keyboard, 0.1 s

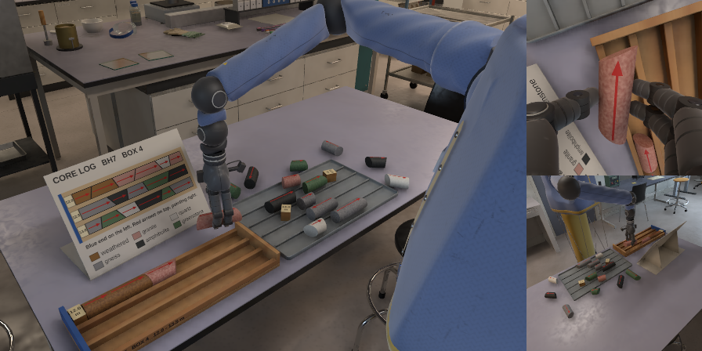R -128 743 1035, 0 100 1, 34 1 -94, 36, tips 0 -29 176, 15 29 178, -15 29 178. Base. Camera 857, 0 51 86, 100 0 0

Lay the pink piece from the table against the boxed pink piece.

> a11 f1 s15 q4 x15
